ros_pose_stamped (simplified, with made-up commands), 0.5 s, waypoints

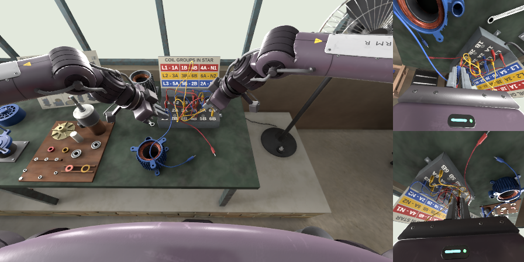R 532 -21 179, 31 44 -84, -89 44 -9, 8. L 500 131 157, 30 -49 -82, 90 43 8, 8. Base. Head 2 55. Camera 128 4 590, 58 2 -82, 4 -100 0
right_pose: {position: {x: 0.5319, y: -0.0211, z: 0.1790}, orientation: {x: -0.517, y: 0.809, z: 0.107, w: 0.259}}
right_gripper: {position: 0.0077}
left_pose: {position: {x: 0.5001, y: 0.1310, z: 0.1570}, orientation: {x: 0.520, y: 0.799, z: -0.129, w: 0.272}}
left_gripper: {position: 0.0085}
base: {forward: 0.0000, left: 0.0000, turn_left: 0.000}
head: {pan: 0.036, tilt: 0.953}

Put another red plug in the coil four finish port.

right_pose: {position: {x: 0.5840, y: 0.0250, z: 0.1135}, orientation: {x: -0.447, y: 0.848, z: 0.130, w: 0.253}}
right_gripper: {position: 0.0000}
left_pose: {position: {x: 0.5743, y: 0.1257, z: 0.0946}, orientation: {x: 0.479, y: 0.825, z: -0.148, w: 0.259}}
left_gripper: {position: 0.0002}
head: {pan: 0.037, tilt: 0.953}
